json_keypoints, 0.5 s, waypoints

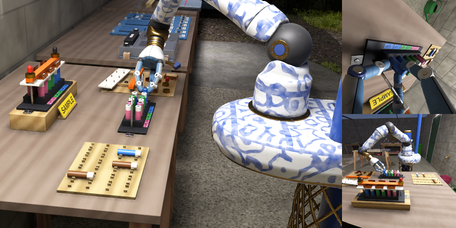R 444 -249 71, 7 69 -72, 10 71 70, 22, tips 0 -28 147, 13 4 150, -14 5 150. Base. Camera 269 1100 557, 6 -92 -39, -99 -9 5
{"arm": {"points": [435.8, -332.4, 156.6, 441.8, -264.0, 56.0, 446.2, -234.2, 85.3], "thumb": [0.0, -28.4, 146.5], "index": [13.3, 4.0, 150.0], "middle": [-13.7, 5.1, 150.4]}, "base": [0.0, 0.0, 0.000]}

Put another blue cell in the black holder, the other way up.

{"arm": {"points": [437.9, -320.7, 163.3, 442.5, -262.5, 57.6, 445.4, -240.8, 73.1], "thumb": [0.0, -28.2, 146.4], "index": [-1.0, 2.3, 144.4], "middle": [0.9, 2.6, 144.6]}, "base": [0.1, -0.2, 0.000]}
